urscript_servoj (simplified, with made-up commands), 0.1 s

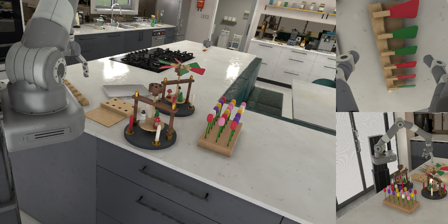R joints -52 40 25 92 -39 62 -106, 275 557 144, 3 0 -100, -100 9 -3, 130, tips 0 -78 176, 30 125 157, 0 75 178, -30 123 158. Torso joints 880. Base. Camera -23 -698 569, 56 71 -43, 82 -56 14
servoj([-0.9017, 0.6966, 0.4401, 1.6056, -0.6823, 1.0768, -1.8490])
rq_move(37)
set_thumb([0.000, -0.078, 0.176])
set_index([0.030, 0.125, 0.157])
set_middle([0.000, 0.075, 0.178])
set_ring([-0.030, 0.123, 0.158])
set_torso([0.880])
set_base([0.000, 0.000, 0.0000])

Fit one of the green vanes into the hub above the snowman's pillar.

servoj([-0.9403, 0.7822, 0.4494, 1.5421, -0.7323, 1.0611, -1.9263])
rq_move(36)
set_index([0.030, 0.125, 0.156])
set_middle([0.000, 0.076, 0.178])
set_ring([-0.030, 0.125, 0.157])
set_base([0.000, 0.000, 0.0002])
